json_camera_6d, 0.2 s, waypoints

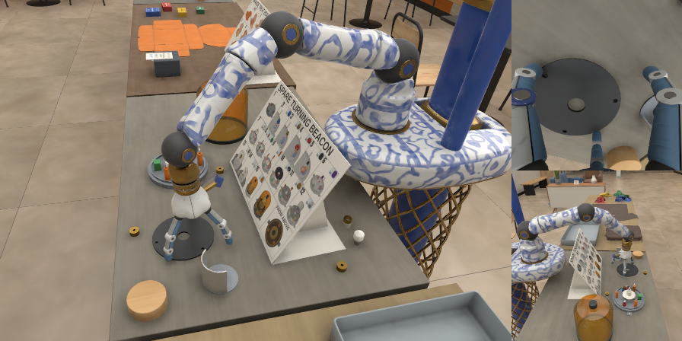R -143 159 952, 6 81 58, 30 54 -78, 142, tips 0 -89 142, 70 40 146, -76 44 143. Base. Camera 722, 4 -80 -60
{"arm": {"position": [-0.143, 0.159, 0.952], "rotation": [0.953, -0.219, 0.208, 0.296, 0.545, -0.785], "gripper": 0.142, "thumb": [0.000, -0.089, 0.142], "index": [0.070, 0.040, 0.146], "middle": [-0.076, 0.044, 0.143]}, "base": [0.000, 0.000, 0.000]}

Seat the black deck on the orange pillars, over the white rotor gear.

{"arm": {"position": [-0.142, 0.160, 0.953], "rotation": [0.953, -0.223, 0.204, 0.295, 0.542, -0.787], "gripper": 0.137, "thumb": [0.000, -0.079, 0.146], "index": [0.065, 0.037, 0.148], "middle": [-0.065, 0.037, 0.148]}, "base": [0.000, 0.000, 0.000]}
